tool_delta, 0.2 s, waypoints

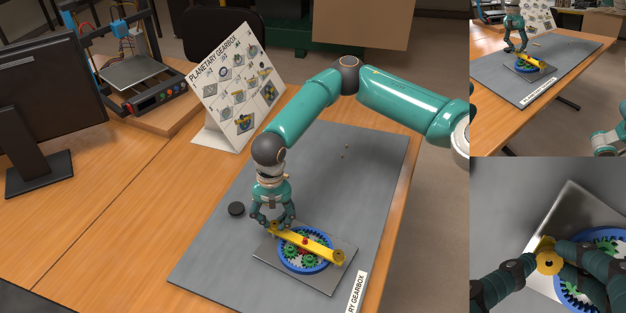R 5 765 631, 0 100 0, 100 0 -2, 15, tips 0 -17 145, 12 14 146, -12 15 147. L 235 617 146, -17 26 95, 99 5 16, 126, tips 0 75 145, 12 -74 147, -12 -74 147. Base. Camera 1575, -8 65 76, 99 12 0

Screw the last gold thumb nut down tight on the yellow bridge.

R500500500500499555485t500511496i500492498m500491497 L500500500 B500500500
